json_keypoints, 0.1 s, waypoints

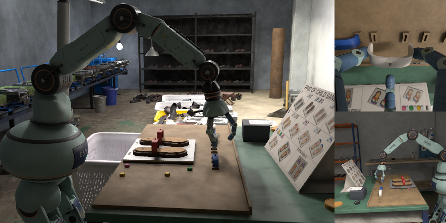R 635 -35 940, 18 0 -98, 48 87 9, 68, tips 0 -46 146, 38 25 145, -30 17 145. Base. Camera 593 -1249 1299, -12 97 -21, 99 12 -1
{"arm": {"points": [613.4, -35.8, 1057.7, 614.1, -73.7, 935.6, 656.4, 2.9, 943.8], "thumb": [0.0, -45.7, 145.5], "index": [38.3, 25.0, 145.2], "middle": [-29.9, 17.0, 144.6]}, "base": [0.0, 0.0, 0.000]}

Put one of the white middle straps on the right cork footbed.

{"arm": {"points": [612.7, -35.9, 1094.9, 616.2, -68.0, 973.6, 651.1, -3.8, 979.8], "thumb": [0.0, -36.4, 143.9], "index": [31.4, 14.0, 143.2], "middle": [-29.7, 16.7, 144.5]}, "base": [-0.1, -0.5, 0.000]}
